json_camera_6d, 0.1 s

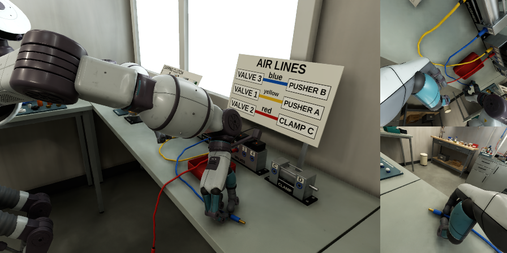R 97 236 654, 26 95 17, -61 30 -73, 4, tips 25 39 132, 27 73 135, 9 54 93. L -84 9 873, 33 32 -89, -1 -94 -35, 25, tips 21 -35 153, 30 -81 155, 6 -81 155. Camera 1320, 0 -93 -37
{"right": {"position": [0.097, 0.236, 0.654], "rotation": [0.749, -0.085, -0.657, -0.610, 0.295, -0.735], "gripper": 0.004, "thumb": [0.025, 0.039, 0.132], "index": [0.027, 0.073, 0.135], "middle": [0.009, 0.054, 0.093]}, "left": {"position": [-0.084, 0.009, 0.873], "rotation": [0.945, -0.120, 0.306, -0.007, -0.938, -0.346], "gripper": 0.025, "thumb": [0.021, -0.035, 0.153], "index": [0.030, -0.081, 0.155], "middle": [0.006, -0.081, 0.155]}}

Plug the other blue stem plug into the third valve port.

{"right": {"position": [0.096, 0.241, 0.654], "rotation": [0.750, -0.083, -0.656, -0.611, 0.290, -0.736], "gripper": 0.000, "thumb": [0.024, 0.041, 0.133], "index": [0.027, 0.068, 0.136], "middle": [0.009, 0.054, 0.093]}, "left": {"position": [-0.083, 0.010, 0.873], "rotation": [0.945, -0.119, 0.306, -0.006, -0.938, -0.346], "gripper": 0.025, "thumb": [0.021, -0.035, 0.153], "index": [0.030, -0.081, 0.155], "middle": [0.006, -0.080, 0.155]}}
